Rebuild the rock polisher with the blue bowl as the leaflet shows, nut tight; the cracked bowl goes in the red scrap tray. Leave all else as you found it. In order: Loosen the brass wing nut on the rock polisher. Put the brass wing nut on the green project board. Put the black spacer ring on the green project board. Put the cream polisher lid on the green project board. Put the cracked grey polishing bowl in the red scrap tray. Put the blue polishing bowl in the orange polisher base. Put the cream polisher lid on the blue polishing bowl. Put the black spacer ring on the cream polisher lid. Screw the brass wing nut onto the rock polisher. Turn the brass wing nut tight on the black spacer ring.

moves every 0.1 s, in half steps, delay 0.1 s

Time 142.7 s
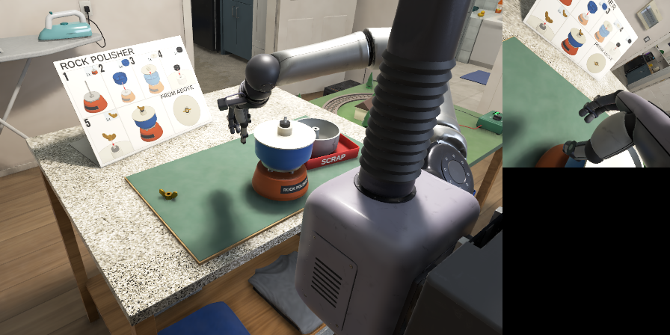C533 R493606448501600500465501594039t513513605i520565605m505565605r492534555e575547428

R392570471500550500500
R392570471500548500500e341536479
R392570469500548500500e347552470
R394568470502548502500e351564459
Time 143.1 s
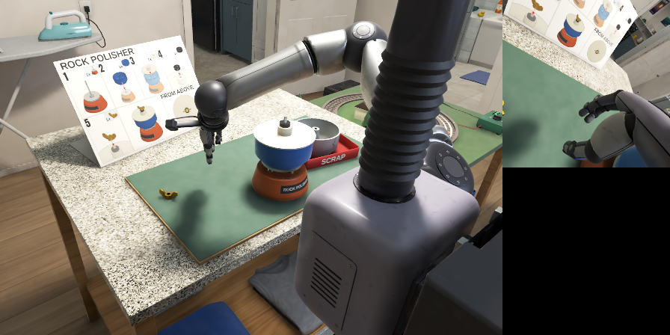C533 R475618444501600499493501600039t513513605i520565605m505565605r492534555e548548427

R398566470502546502500e364572449
R406562472502544502500e377576442
R429550479502532500500e408568450
R452538484502522500500
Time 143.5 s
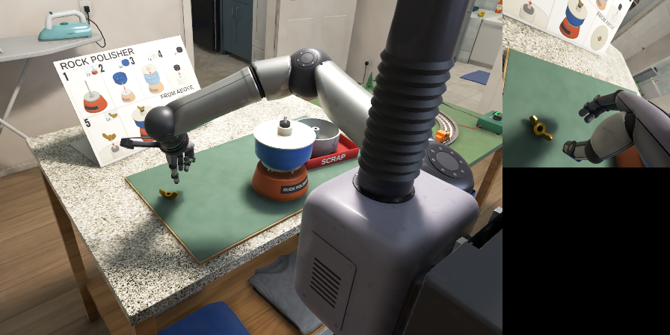C533 R458629440501600500520500598039t513513605i520565605m505565605r492534555e525559419

R477522491
hold
R498502498
hold
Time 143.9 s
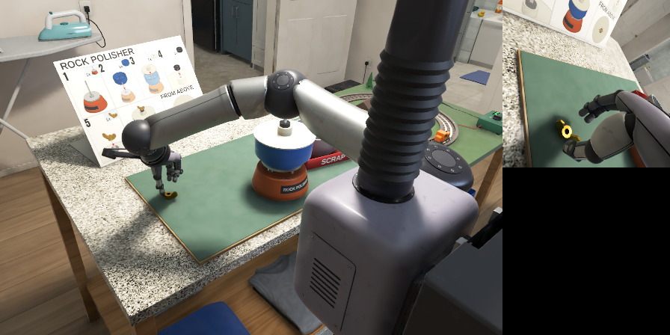C533 R452634438501600500530500595039t513513605i520565605m505565605r492534555e517566415

hold
R500514500500494500500t500505500i500496500m500496500
R500528500500488500500t500506500i500495500m500495500
R500540500i500495500m500495500
R500542500t500505500i500495500m500495500
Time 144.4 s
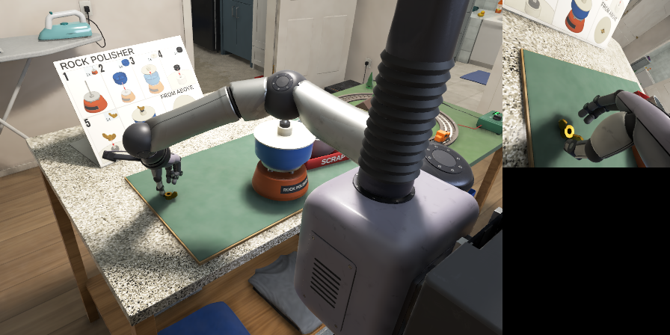C533 R452636438501600500527500596033t513517605i520562605m505562605r492534555e517567415

R500530498t500505500i500495500m500495500
Rt500505500i500495500m500495500
R500504498t500505500i500494500m500495500
Rt500505500i500494500m500495500
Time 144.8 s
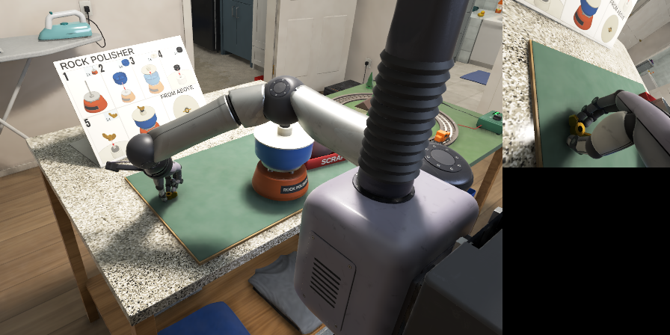C533 R452641438501600500525500597021t513522605i520556606m505556605r492534555e517569415

Rt500505500i500494500m500495500
Rt500506500i500494500m500495500
Rt500504499i500498499m500498499
Rt500508497i499497498m500497498r500500499
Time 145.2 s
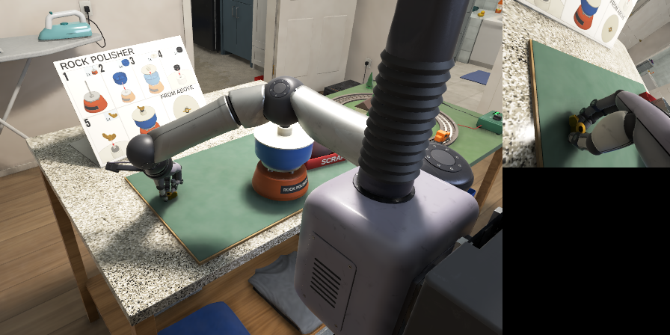C533 R452642438501600500525500597013t513526605i520550606m505552606r492534555e516569415

Rt501512496i499495498m500495497r500500497
Rt501512496i499495498
Rt501512496i499494498m500494497
Rr500500498
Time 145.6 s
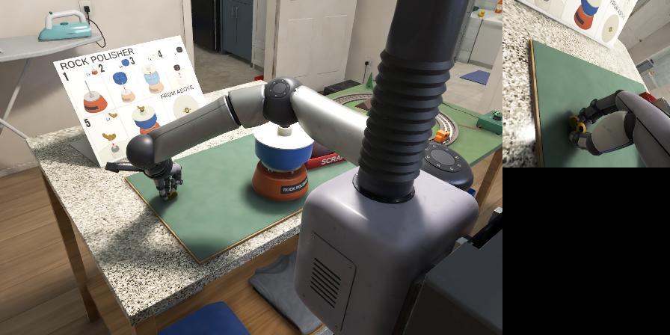C533 R452642438501600500525500597011t513527605i520550605m505552605r492534553e516569415

Rr500500498
Rr500500498
R502498498
Rr500500498
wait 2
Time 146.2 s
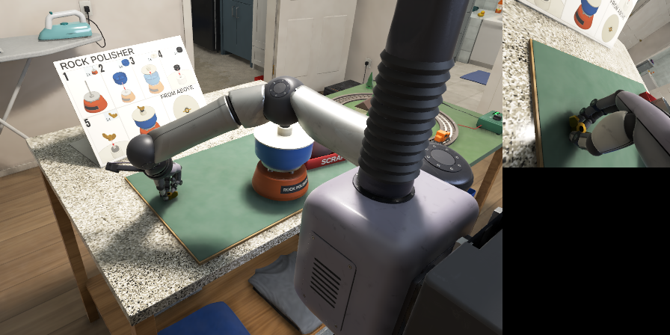C533 R452642438501600500525500597011t513527604i520550605m506552605r492534549e517569415

R504478499500498500500r500501498
R512460501500492500500
R537438508500476500500e556444536
R565426514500458500500e595426555
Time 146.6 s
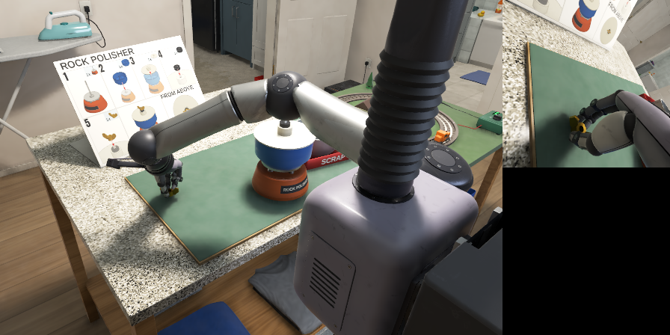C533 R453638439501600500522500598011t513527604i520550605m506552605r492535547e518567416

R586416518500444502500r500501500
R598410521500438502500
R600408519500434500500
R601408517500434500500
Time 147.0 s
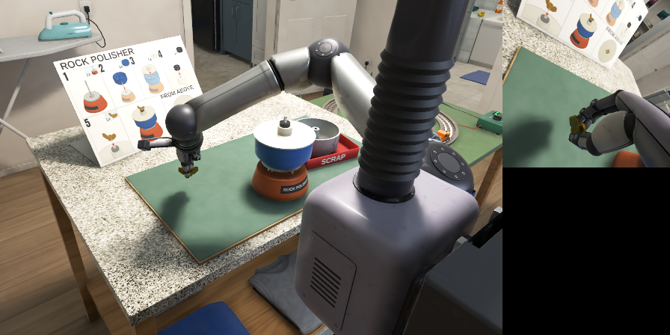C533 R467625442500600500492500600011t513527604i520550605m506552605r492536547e536554425

R601408517500434498500e675466524
R601410517498432498500
R600410519500430498500
R600414519500428500500
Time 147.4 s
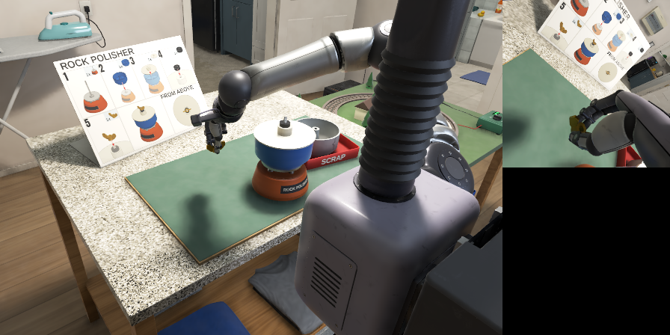C533 R483610445500600500455500589011t513527604i520550605m506552605r492536547e564547429

R604416522500430500500
R606420522500432500500
R610426523500428500500
R608432523500426500500
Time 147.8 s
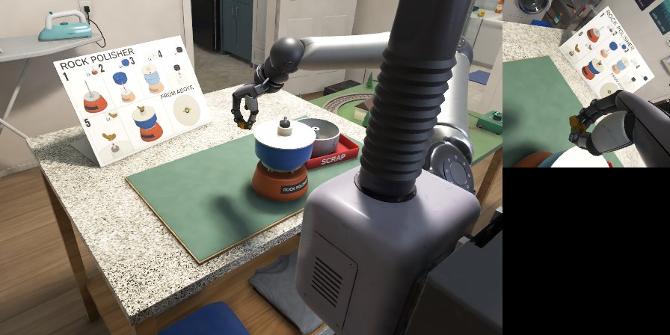C533 R501596449500600500424500565011t513527604i520550605m506552605r492536547e591551427

R606442522500426500500
R595456522500432500500
R572482515500450498500
R545504509500470498500
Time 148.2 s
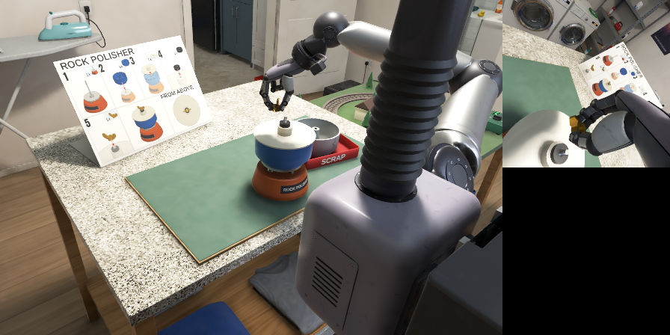C533 R518588453499600500405499530011t513527604i520550605m506552605r492536547e607562422

R522512505
hold
hold
hold
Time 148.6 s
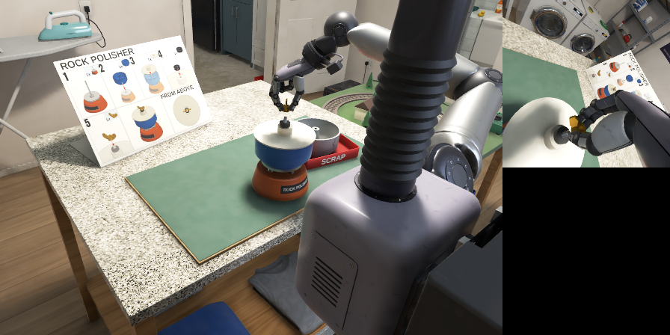C533 R522589454500600500402500521011t513527604i520550605m506552605r492536547e610565421

hold
Rt502512497
R498500498
R496500497
hold
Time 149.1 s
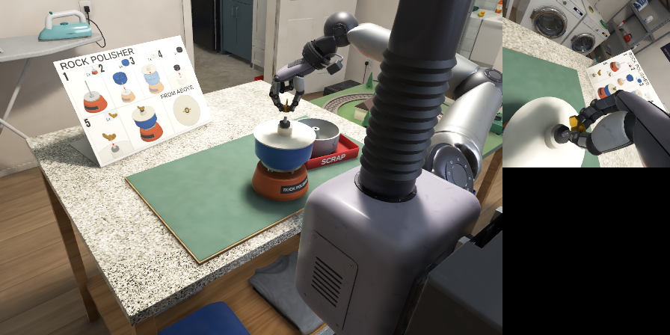C533 R522589454500600500402500521011t513527605i520550605m506551605r492536547e610565421

hold
hold
Rt502513496i499494498m499493498
R498502498t502514495i499493498
R500506498m499492497
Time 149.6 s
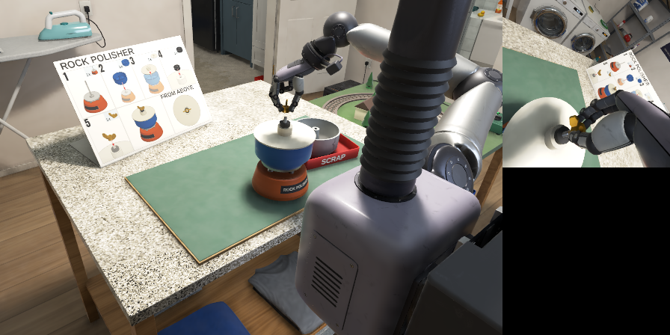C533 R522589454500600500402500521011t514527605i520550605m505551605r492536547e610565421

R500510498t501512496i499494498m500494497
R500512498t500509497i499495498
R498512498m500495498
R498512498t500510497
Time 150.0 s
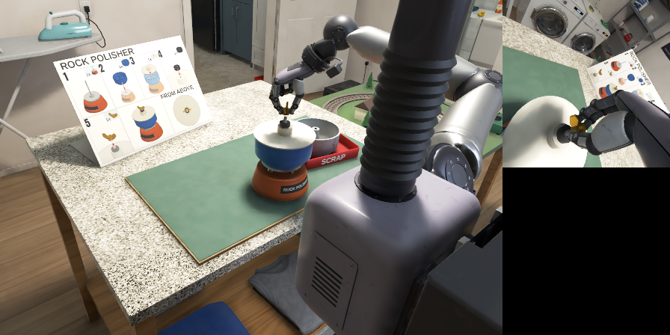C533 R522591454500600500402500521010t514527605i520549605m505551605r492536547e610566421

R498510498
R498510498
R498512498
R498512498
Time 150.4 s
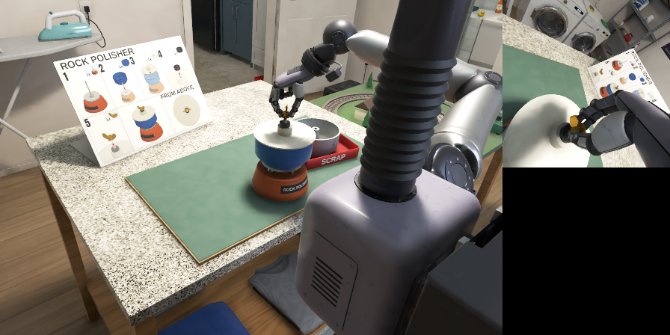C533 R522593454500600500402500521011t513527605i520549605m505551605r492536547e610567421

R498512500
R498510500
hold
R498502498
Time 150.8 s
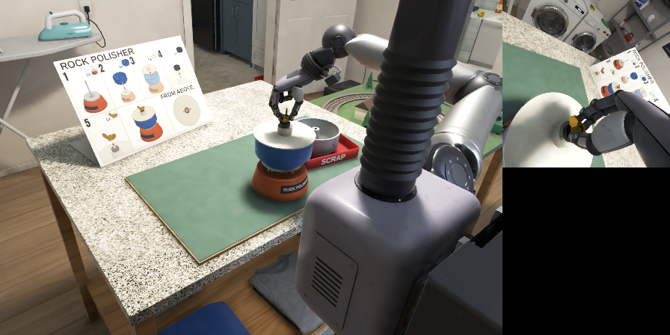C533 R522595454500600500402500521011t513527605i520549605m505551605r492536547e611567421

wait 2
Rt501500500i500503500m500503500
Rt501500500i499503500m501503500
Rt500501500i499503500
Rt500501500i499503500m502503500
Ri500503500m500503500
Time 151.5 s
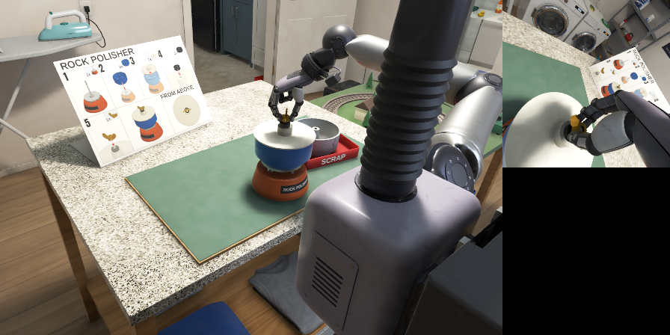C533 R522595454500600500402500521014t514526605i520552605m506554605r492536547e611568421

R498500500i501503500m500503500
Ri501504500m499504500
Ri501504500m500504500
Ri501505500m500504500
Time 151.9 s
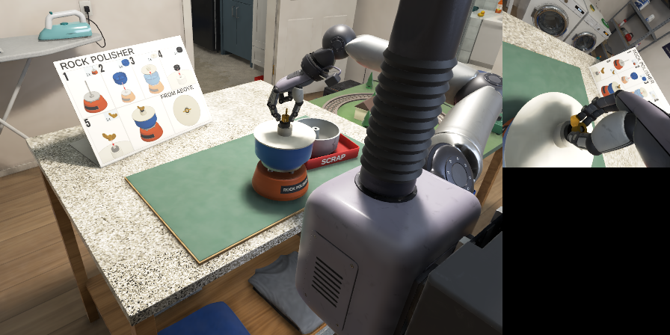C533 R522596454500600500402500521018t514526605i520556605m506557605r492536547e611568421

Ri501505500m500504500
Ri501505500m500505500
Ri501506500m500505500
Ri501506500m500505500
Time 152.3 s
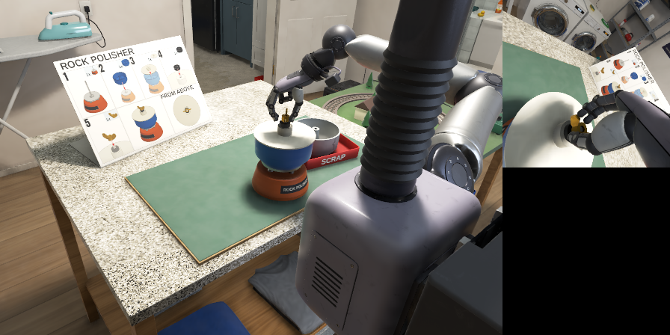C533 R522596454500600500402500521024t514526605i521562605m506563605r492536547e611568421

Ri501506500m500505500
R498496491i501506500m501505500
R498494481500502500500i501506500m501505500
R483492472
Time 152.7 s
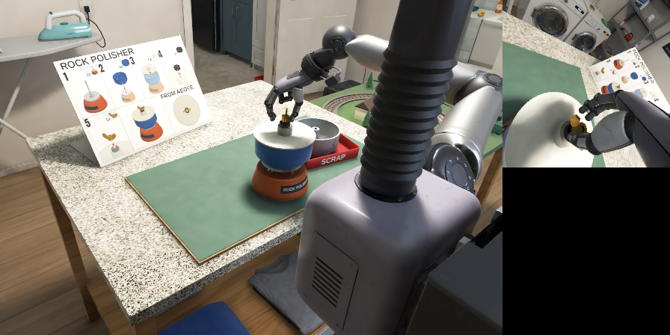C533 R522596454500600500402500521030t514526605i522569605m506569605r492536547e611568421

R458494469500504500500i500502500m499503500e479486512
R437496487500506500500i497501500m498501500
R432498521500506500500m498501500
R452500551500506500500
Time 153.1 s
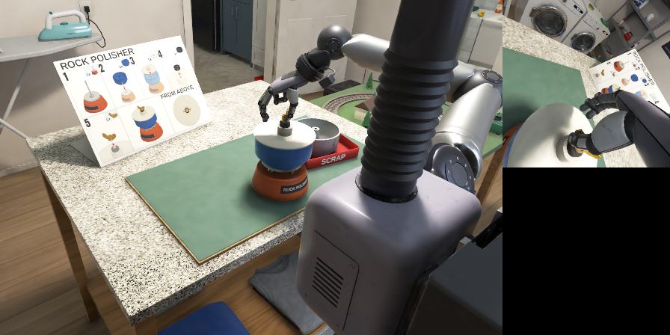C533 R517595450500600500403500524036t513525605i522573605m506573605r492536547e608566422

R489500571500506500500i498500500
R532500562500506500500i499500500
R566500536502506500500
R573500495502506500500
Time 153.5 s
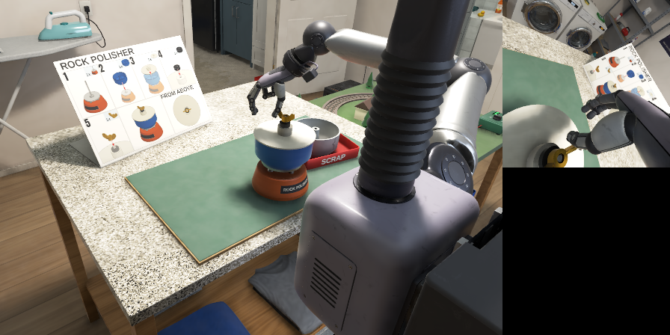C533 R513595459500600500404500527034t516526605i519573605m505573605r492536547e603562425

R559502455500506500500
R525502432500506500500
R481500426500506500500
R446500448500506500500
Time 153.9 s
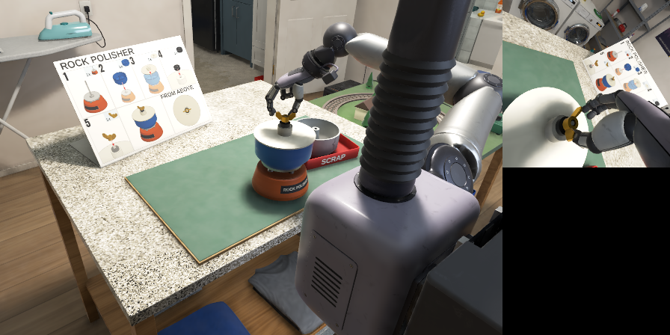C533 R523595456500600500405500530031t512529604i519573605m505573605r492536547e611568421

R424500484500506500500
R431500526500506500500
R458500563500506500500
R499500571500506500500
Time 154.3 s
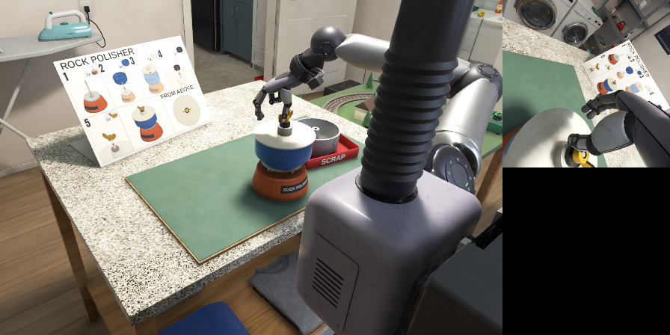C533 R514595452500600500406500534037t513524605i519573605m505573605r492536547e606563423

R543500560500508500500
R566500526
R573500485500506500500
R551502450500506500500
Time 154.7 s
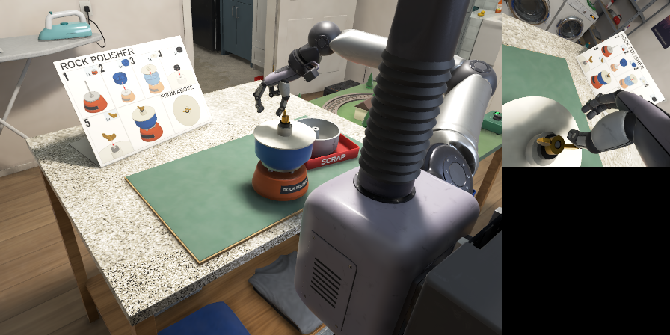C533 R517595461500600500407500537032t516528604i519573605m505573605r492536547e606563423

R515502428500506500500
R474500431500506500500
R436498454500506500500e468472518
R424498492500506500500
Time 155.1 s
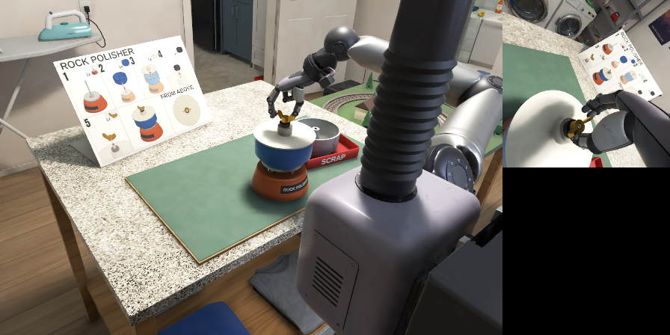C533 R522595453500600500409500541033t511528604i519573605m505573605r492536547e612568420

R433500535500506500500
R468500565500506500500
R511502574500506500500
R548500553502506500500
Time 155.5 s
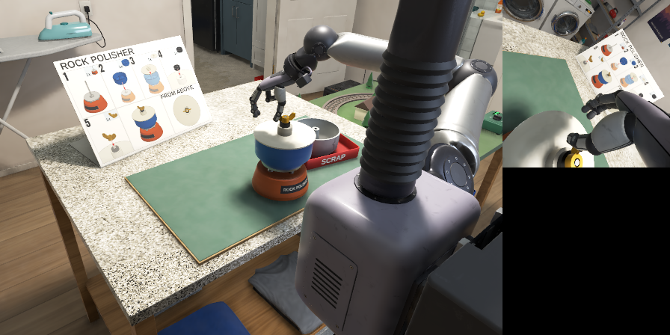C533 R512595455500600500410501544036t514524605i519573605m505573605r492536547e604562424

R572500515502506500500
R568500476502506500500
R545502440500506500500
R505502427500506500500
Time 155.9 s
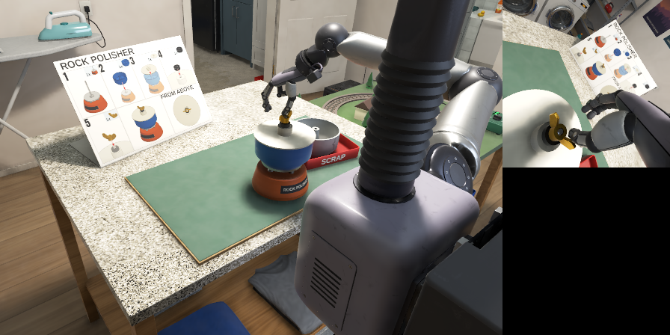C533 R521595461500600500412500547031t515530604i519573605m505573605r492536547e609566422

R461500434500506500500
R432498465500506500500
R422498504500506500500
R442500543500506500500
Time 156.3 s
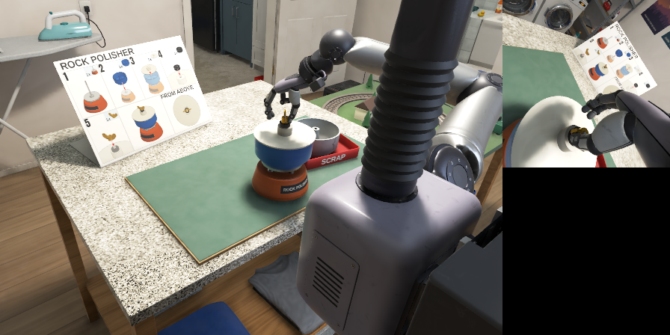C533 R519595451500600500414500550035t511525605i519573605m505573605r492536547e610566421

R477502569500506500500
R521500568500506500500
R558500547500508500500
R570500507
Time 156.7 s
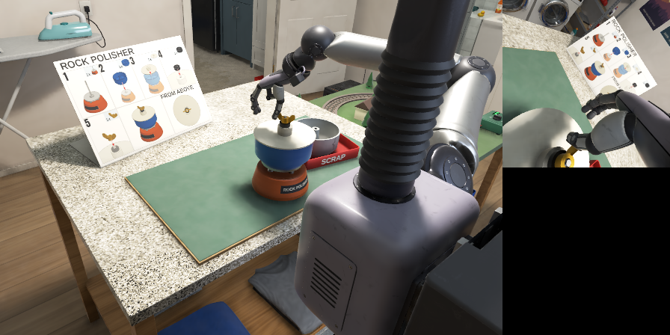C533 R513596460500600500415500553036t515525605i519573605m505573605r492536547e604561424

R562500466500506500500
R534502444500506500500
R502502441500506500500
R481500453
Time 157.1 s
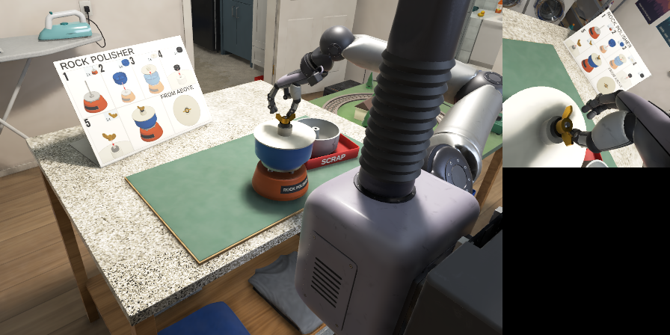C533 R523596458500600500417500556030t513530604i519573605m505573605r492536547e611567420

R480498469
hold
R493498492
hold
